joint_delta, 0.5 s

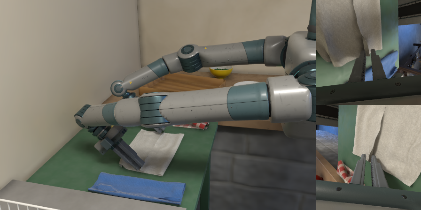R joints 85 9 -117 39 -51 109 -63, 612 -159 30, -71 0 -70, 70 0 -71, 14. L joints 83 5 -113 33 -53 112 -63, 615 129 28, -72 -1 -69, -69 0 72, 14. Torso joints 747. Base. Camera 241 1066 694, 27 -88 -39, -96 -28 -4

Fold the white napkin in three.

R491472496428493528465500 L504430331357629527406500 B500500500
